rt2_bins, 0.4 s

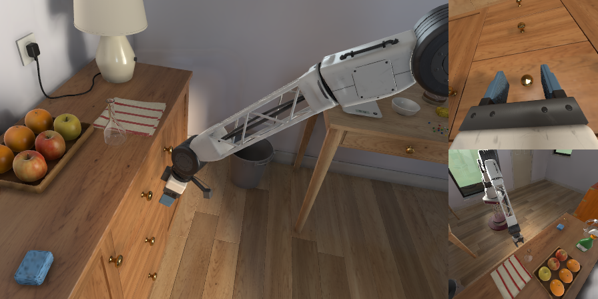R 912 602 116, 26 26 -93, -70 71 0, 60. Camera 277 945 874, 59 -51 -62, -59 -80 10

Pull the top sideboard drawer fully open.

0 129 130 125 128 128 128 92
